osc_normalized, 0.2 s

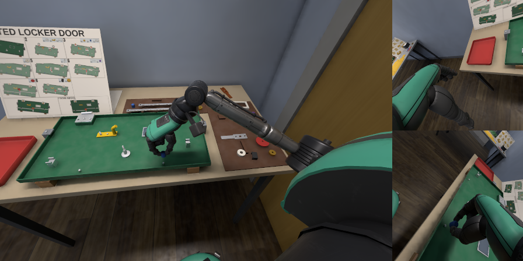R 428 -121 92, 0 -1 -100, 31 95 -1, 3, tips 15 34 124, 16 59 125, 7 45 63, -10 42 56, -22 42 51. L 399 399 260, 1 -1 -100, -94 -34 -1, 96, tips 15 12 123, 21 -106 124, 4 -106 125, -13 -107 122, -28 -104 102. Base. Head -30 40. Camera 118 -41 497, 60 -38 -70, -49 -87 5

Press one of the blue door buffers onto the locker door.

[0.001, 0.019, -0.122, -0.008, 0.003, 0.018, 1.00, 0.000, 0.000, 0.000, 0.000, 0.000, 0.000, 0.000, 0.000, 0.000, 0.000, 0.000, 0.000, 0.000, 0.000, 0.000, 0.000, 0.000, 0.000, 0.000, 0.000, 0.000, -1.00, 0.000, 0.000, 0.000, 0.000, 0.000, 0.000, 0.000, 0.000, 0.000, 0.000, 0.000, 0.000, 0.000, 0.000, 0.000, 0.000, 0.000, 0.000, 0.000, 0.000]
